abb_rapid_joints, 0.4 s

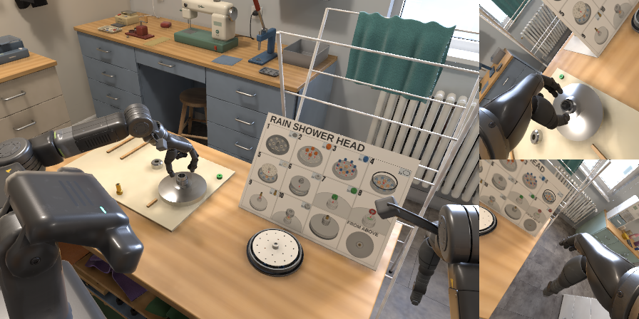R joints 109 49 -58 88 -101 97 -158, 557 -275 255, 0 0 -100, 97 24 0, 96, tips 15 -12 123, 21 106 124, 4 106 125, -13 107 122, -28 104 102. L joints 113 76 -92 98 87 -65 14, 532 407 88, 0 0 -100, -99 17 0, 47, tips 15 -16 124, 24 -78 125, 6 -78 125, -10 -40 66, -21 -39 60. Torso joints 192. Base. Camera 61 -323 748, 57 58 -58, 73 -68 3
T_ROB_R: MoveAbsJ [108.8,48.8,-57.7,87.6,-100.7,96.5,-157.6], vmax, fine, tool0;
T_ROB_R: g_MoveTo 96.0;
T_ROB_R: Set_thumb [14.9,-12.0,123.1];
T_ROB_R: Set_index [21.1,105.6,124.2];
T_ROB_R: Set_middle [4.0,106.3,125.3];
T_ROB_R: Set_ring [-12.5,106.7,121.6];
T_ROB_R: Set_little [-28.1,104.4,102.2];
T_ROB_L: MoveAbsJ [112.5,76.0,-92.2,98.3,86.6,-64.8,14.0], vmax, fine, tool0;
T_ROB_L: g_MoveTo 47.1;
T_ROB_L: Set_thumb [14.9,-16.0,124.3];
T_ROB_L: Set_index [23.5,-78.2,125.4];
T_ROB_L: Set_middle [6.1,-78.0,125.3];
T_ROB_L: Set_ring [-10.0,-40.3,66.5];
T_ROB_L: Set_little [-21.0,-39.5,59.6];
Set_torso [191.6];
Set_base [0.0,0.0,0.0];

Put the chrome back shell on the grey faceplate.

T_ROB_L: MoveAbsJ [111.6,76.6,-92.5,99.5,85.8,-63.6,14.4], vmax, fine, tool0;
T_ROB_L: Set_thumb [15.0,-15.8,124.3];
T_ROB_L: Set_index [23.5,-78.0,124.6];
T_ROB_L: Set_middle [6.1,-77.9,124.5];
T_ROB_L: Set_ring [-10.3,-39.6,66.0];
T_ROB_L: Set_little [-20.6,-39.5,59.6];
Set_base [-0.1,-0.1,0.0];
